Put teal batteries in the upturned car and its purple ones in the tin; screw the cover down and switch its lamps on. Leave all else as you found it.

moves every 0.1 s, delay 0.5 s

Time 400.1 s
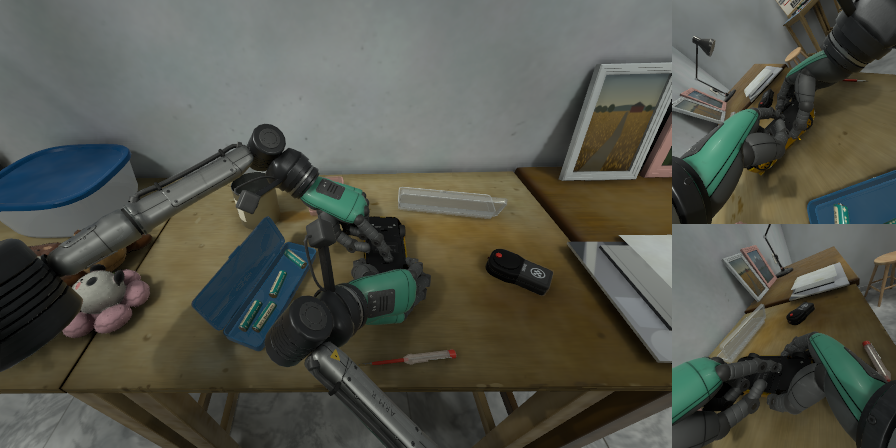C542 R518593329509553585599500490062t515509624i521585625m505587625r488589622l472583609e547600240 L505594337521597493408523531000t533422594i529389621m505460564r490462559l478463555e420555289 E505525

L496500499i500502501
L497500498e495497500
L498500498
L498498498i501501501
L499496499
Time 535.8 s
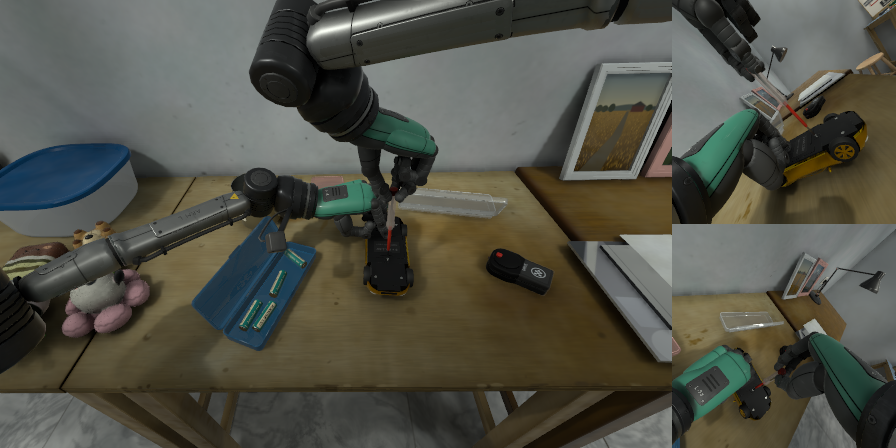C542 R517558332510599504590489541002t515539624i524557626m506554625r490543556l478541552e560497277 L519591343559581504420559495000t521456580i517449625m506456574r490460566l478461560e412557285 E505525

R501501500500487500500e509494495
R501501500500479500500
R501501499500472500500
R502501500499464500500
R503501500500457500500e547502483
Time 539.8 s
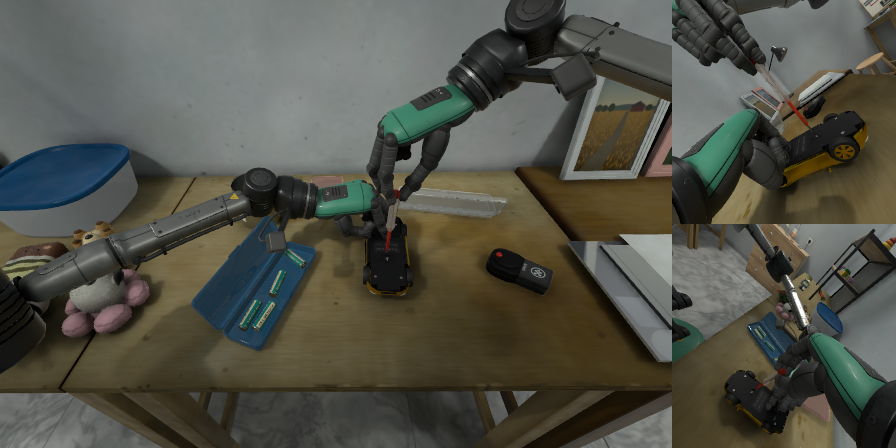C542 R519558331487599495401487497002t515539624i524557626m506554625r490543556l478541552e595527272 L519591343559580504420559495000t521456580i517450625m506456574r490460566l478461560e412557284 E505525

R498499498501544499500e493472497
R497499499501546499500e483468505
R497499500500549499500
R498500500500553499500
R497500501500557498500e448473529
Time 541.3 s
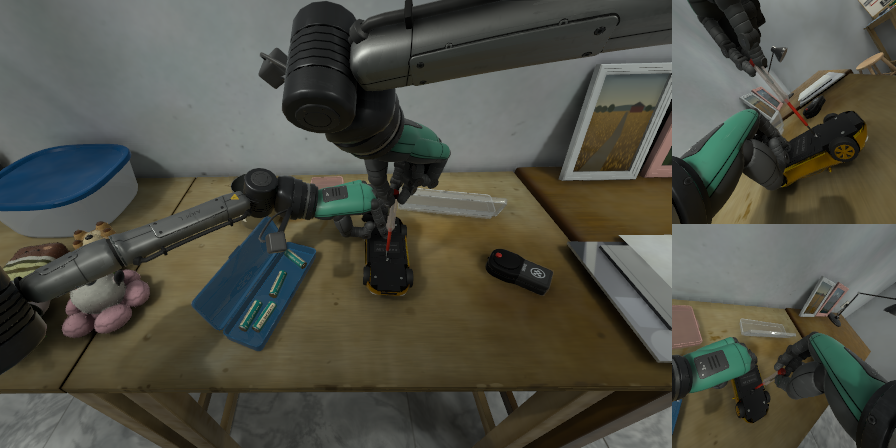C542 R517558330508599510580487558002t515539624i524557626m506554625r490543556l478541551e571498275 L519591343559581504420559495000t521456580i517450625m506456574r490460566l478461560e412558284 E505525

hold
hold
R501500501
hold
hold
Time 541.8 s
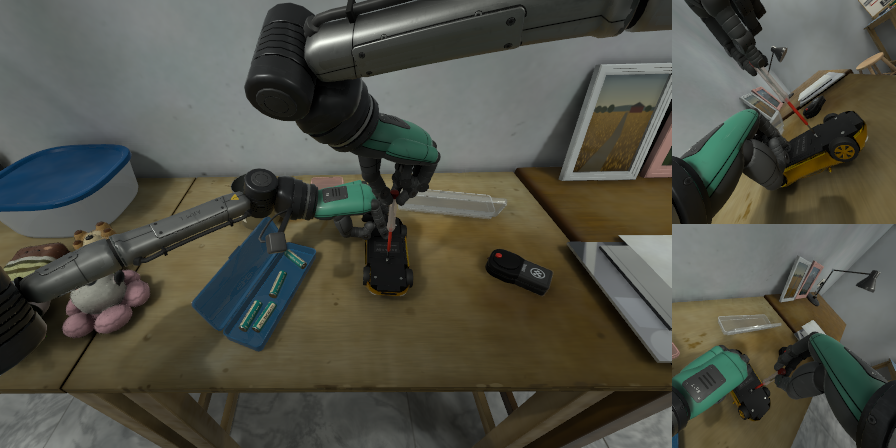C542 R517558330511599508590486540002t515539624i524557626m506554625r490543556l478541551e562497277 L519591343559581504420559495000t521456580i517449625m506456574r490460566l478461560e412558285 E505525

R500500501
R500501501 Li500498500
R500502500
R500502500
R500502500
Rt503509497i498491496
hold
Li499498500
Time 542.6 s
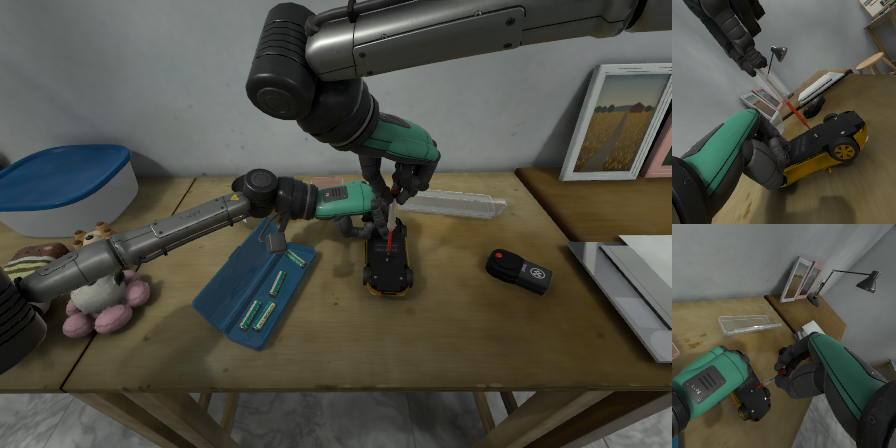C542 R517558331512599508590486541002t515539624i524557626m506554625r490543556l478541551e562498277 L519591343559581504420559495000t521456580i517449625m506456574r490460566l478461560e412558285 E505525

hold
hold
R499502506495500500500
R498502512491500499500
R498502511492504499500
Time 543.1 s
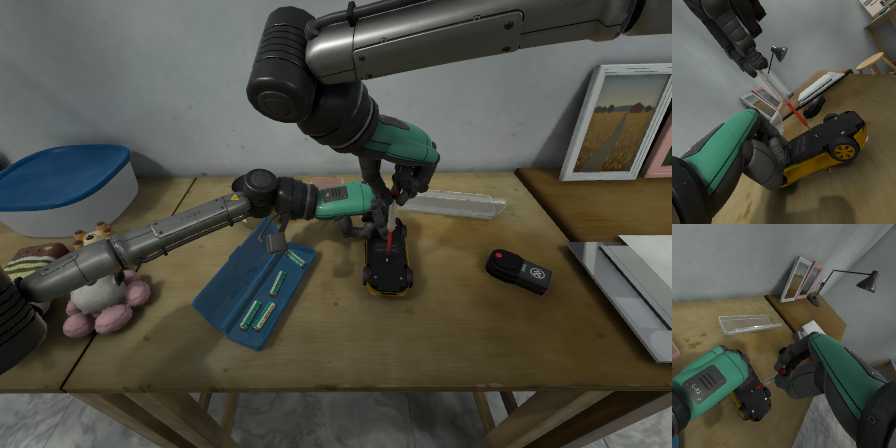C542 R517558331512599508590486540001t515539624i524557625m506554625r490543556l478541551e562498277 L519591343559581504420559495000t521456580i517450625m506456574r490460566l478461560e412558285 E505525

R499502505496507499500
hold
R501502498502502500500
R502502487510501501500
R504502477517499503500e522485490
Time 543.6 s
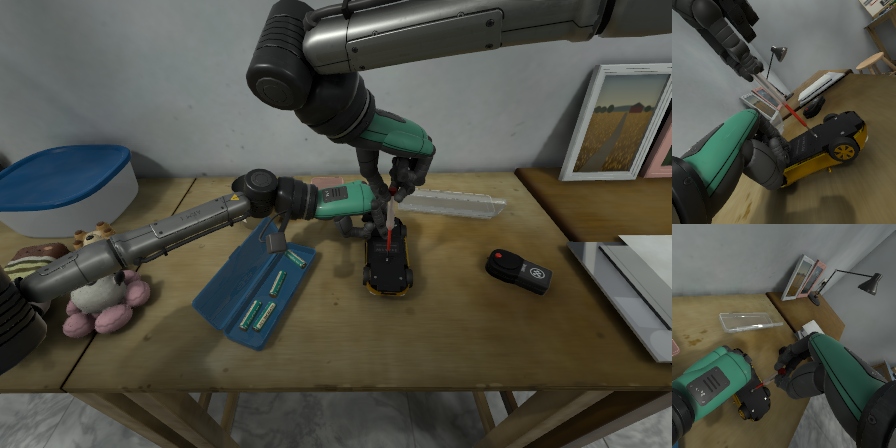C542 R516558333512599501590489541001t515539624i524557625m506554625r490543556l478541551e560499278 L519591343559581504420559495000t521456580i517450625m506456574r490460566l478461560e412558285 E505525

R503502480514492502500
R502502491506486500500
R500502499500489499500
R500501502498495500500
R498501513490499499500
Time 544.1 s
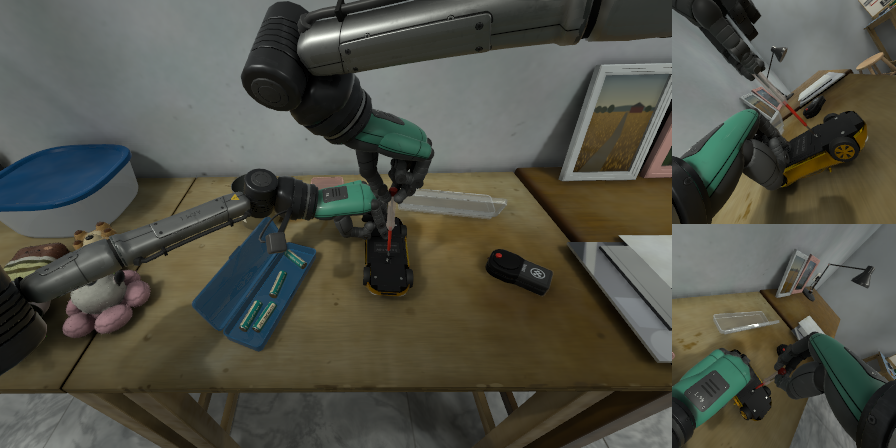C542 R517558331512599507593486534001t515539624i524557625m506554625r490543556l478541551e559500278 L519591343559580504420559495000t521456580i517450625m506456574r490460566l478461560e413558285 E505525

R497501523483501498500
R497502520485507498500 Li499497500
R498502509493511498500
R500502501499509499500
R501501498502504500500
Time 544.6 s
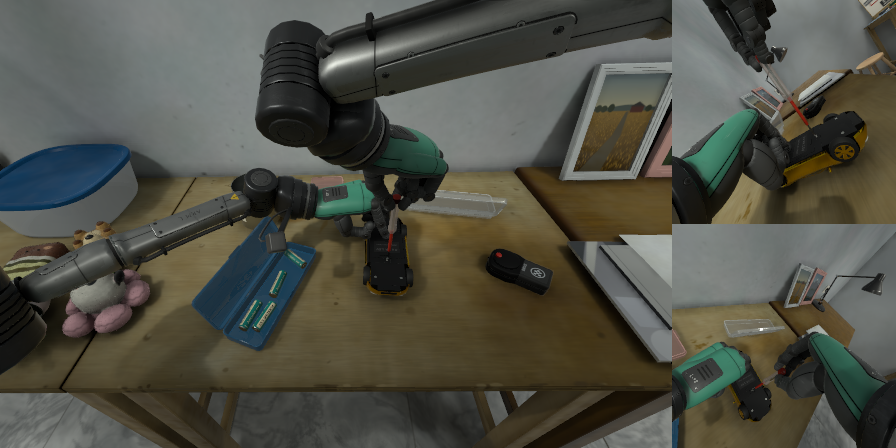C542 R517558328510598516587484546001t515539624i524557625m506554625r490543556l478541551e566495275 L519591343559580504420559495000t521456580i517450625m506456574r490460566l478461560e412558285 E505525

R502502488510501501500
R503502478517499502500e520485490
R503502480514495502500
R502502490506491501500
R500502499501492500500
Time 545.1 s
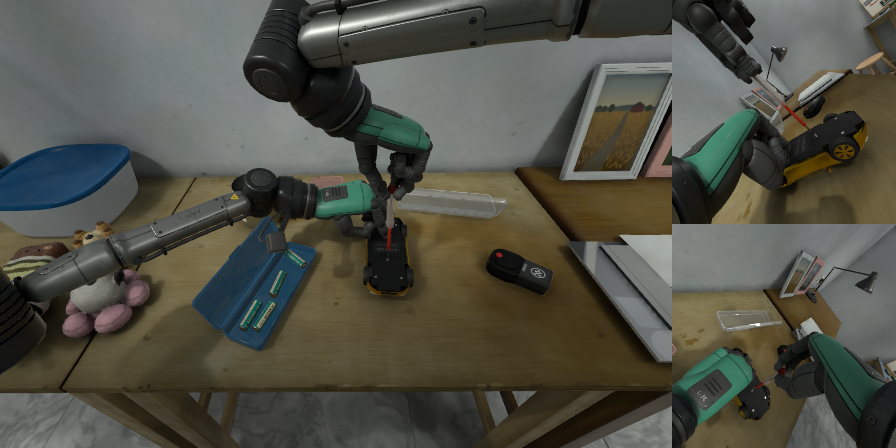C542 R517558334512599499592489538001t515539624i524557625m506554625r490543556l478541551e558500278 L519591343559581504420559495000t521456580i517449625m506456574r490460566l478461560e412558285 E505525

R499501503498496500500
R498501513490499498500
R497501522483501497500
R498502520485506498500
R499502509493510499500
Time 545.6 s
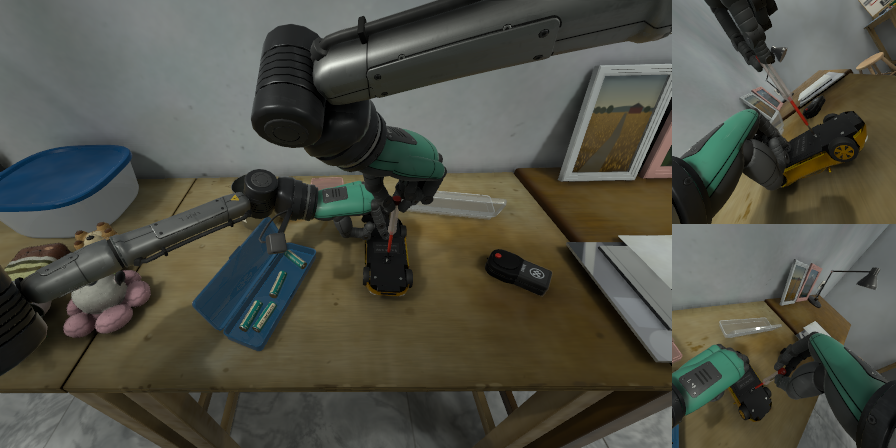C542 R517559328510598517589484542001t515539624i524557625m506554625r490543556l478541551e565496275 L519591343559581504420559495000t521456580i517449625m506456574r490460566l478461560e412558285 E505525

hold
R500501498502503500500
R502502488510501501500
R503502478517499502500e521486490
R503502480514494502500e520487490 Li500498500
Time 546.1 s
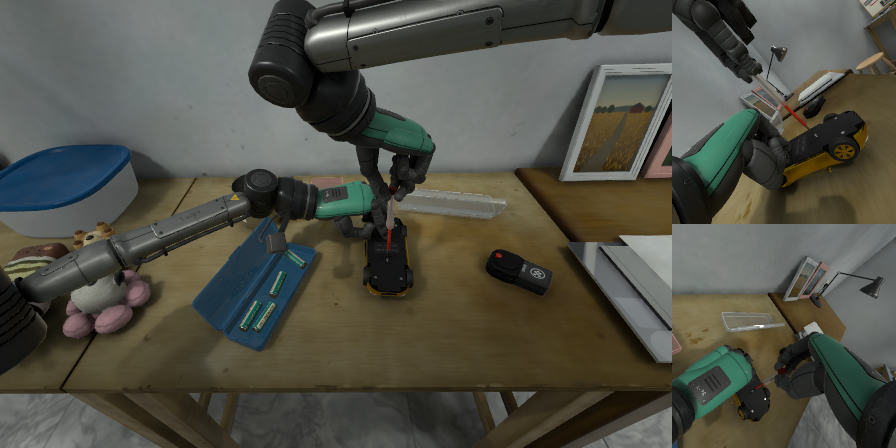C542 R517559334512599499590489542001t515539624i524557625m506554625r490543556l478541551e560499278 L519591343559580504420559495000t521456580i517449625m506456574r490460566l478461560e413558284 E505525

R502502490506491501500e514492493
R500501499501493500500
R499501503498497500500
R498501513490499498500
R497501522482500497500 Li499498500
